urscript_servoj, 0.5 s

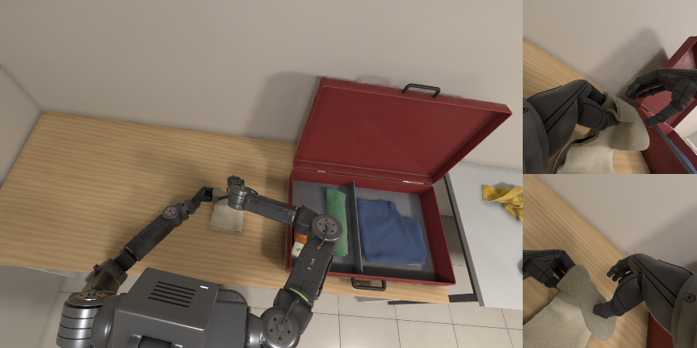R joints 76 34 -96 104 39 -63 81, 542 -52 944, -1 11 -99, 99 10 1, 54, tips 13 6 105, 18 72 106, 3 73 105, -11 73 102, -23 74 92. L joints 17 21 -41 81 136 -16 -22, 535 -13 903, 7 -99 -7, -100 -7 0, 1, tips 13 -30 105, 18 -43 106, 2 -44 107, -11 -39 102, -23 -40 92. Torso joints 787. Base. Camera 112 -88 1965, 45 -7 -89, 7 -99 12
servoj([1.3255, 0.5896, -1.6749, 1.8206, 0.6808, -1.0990, 1.4061]) # right
rq_move(84) # right
set_thumb([0.013, 0.006, 0.105]) # right
set_index([0.018, 0.072, 0.106]) # right
set_middle([0.003, 0.073, 0.105]) # right
set_ring([-0.011, 0.073, 0.102]) # right
set_little([-0.023, 0.074, 0.092]) # right
servoj([0.3049, 0.3675, -0.7217, 1.4072, 2.3669, -0.2748, -0.3888]) # left
rq_move(251) # left
set_thumb([0.013, -0.030, 0.105]) # left
set_index([0.018, -0.043, 0.106]) # left
set_middle([0.002, -0.044, 0.107]) # left
set_ring([-0.011, -0.039, 0.102]) # left
set_little([-0.023, -0.040, 0.092]) # left
set_torso([0.787])
set_base([0.000, 0.000, 0.0000])

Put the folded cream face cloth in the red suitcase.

servoj([1.3304, 0.5897, -1.6589, 1.7974, 0.7698, -1.0972, 1.3808]) # right
rq_move(10) # right
set_thumb([0.013, -0.006, 0.105]) # right
set_index([0.018, 0.085, 0.106]) # right
set_middle([0.003, 0.085, 0.105]) # right
set_ring([-0.011, 0.085, 0.102]) # right
set_little([-0.023, 0.083, 0.088]) # right
rq_move(255) # left
set_thumb([0.018, -0.066, 0.086]) # left
set_index([0.015, -0.023, 0.096]) # left
set_middle([0.004, -0.031, 0.100]) # left
set_base([0.000, 0.000, -0.0002])
